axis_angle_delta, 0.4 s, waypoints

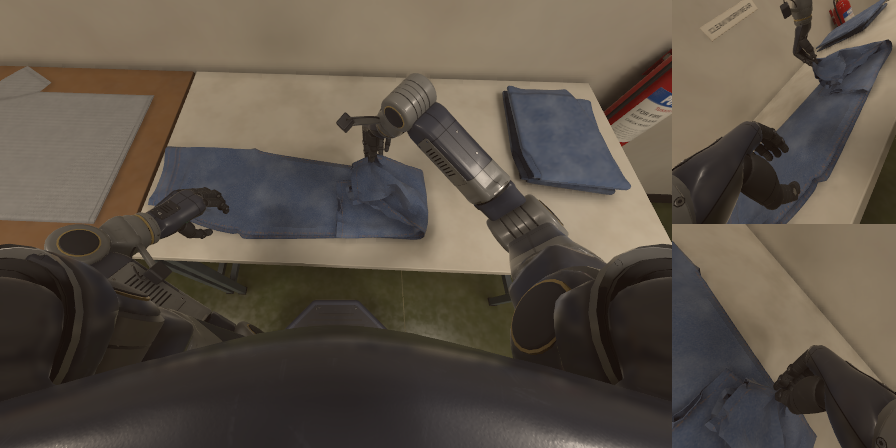R 517 -89 933, -16 -3 -99, 97 20 -17, 0, tips 13 41 125, 22 52 126, 1 51 125, -13 47 122, -28 49 109. L 334 276 933, 23 -15 -96, -81 52 -27, 45, tips 15 -17 124, 21 -77 125, 4 -77 125, -12 -79 122, -28 -80 109. Base. Head 0 66. Camera 92 0 1458, 40 0 -91, 0 -100 0

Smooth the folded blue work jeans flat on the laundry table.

right position: 0.0 0.0 0.0; gripper: 0.0; thumb: 0.7 3.9 -2.2; index: -0.3 -2.3 -1.1; middle: 0.3 -1.1 -0.6; ring: 0.0 0.0 0.0; little: 0.0 0.0 0.0
left position: -0.1 -7.2 0.0; rotation: -0.59 -0.72 -0.37 7.7; gripper: 4.7; thumb: 0.0 0.1 0.0; index: 0.0 -0.1 0.0; middle: 0.0 -0.1 0.0; ring: 0.0 0.1 0.0; little: 0.0 0.0 0.0
base: 0.0 0.0 0.0
